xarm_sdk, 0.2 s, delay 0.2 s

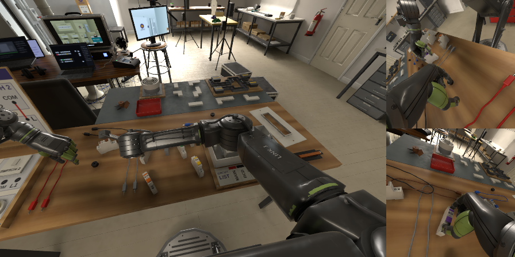R 481 141 60, 9 22 -97, 93 -38 0, 24, tips 15 19 124, 16 73 125, 6 43 68, -10 40 61, -21 40 55. L 457 430 75, 0 1 -100, 25 97 1, 28, tips 15 -17 124, 15 -77 125, 6 -44 74, -10 -40 66, -21 -39 60. Camera 103 -9 562, 68 -11 -73, -16 -99 0
right.set_servo_cartesian([481.1, 140.7, 60.2, -180.0, -13.7, 68.0])
right.set_gripper_position(214)
right.move_thumb(15.1, 18.8, 124.2)
right.move_index(15.6, 72.8, 125.4)
right.move_middle(6.4, 43.2, 68.1)
right.move_ring(-9.8, 40.3, 61.2)
right.move_little(-20.9, 39.9, 54.7)
left.set_servo_cartesian([456.6, 430.1, 75.5, 179.6, 0.0, 165.5])
left.set_gripper_position(252)
left.move_thumb(15.4, -16.9, 124.3)
left.move_index(15.4, -76.9, 125.3)
left.move_middle(6.0, -43.7, 74.4)
left.move_ring(-9.7, -40.4, 66.4)
left.move_little(-20.9, -38.8, 60.0)

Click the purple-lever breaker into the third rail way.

right.set_servo_cartesian([481.1, 141.0, 91.0, -180.0, -13.8, 67.9])
right.set_gripper_position(81)
right.move_thumb(17.1, 41.8, 119.2)
right.move_index(18.2, 49.5, 119.2)
right.move_middle(6.4, 43.2, 64.2)
right.move_ring(-9.8, 41.2, 57.5)
right.move_little(-21.1, 40.7, 52.1)
left.set_servo_cartesian([456.5, 430.2, 75.4, 179.6, 0.0, 165.5])
left.set_gripper_position(254)
left.move_thumb(15.4, -16.8, 124.3)
left.move_index(15.4, -77.1, 125.3)
left.move_middle(6.0, -43.7, 74.5)
left.move_ring(-9.7, -40.5, 66.4)
left.move_little(-20.7, -38.8, 60.0)
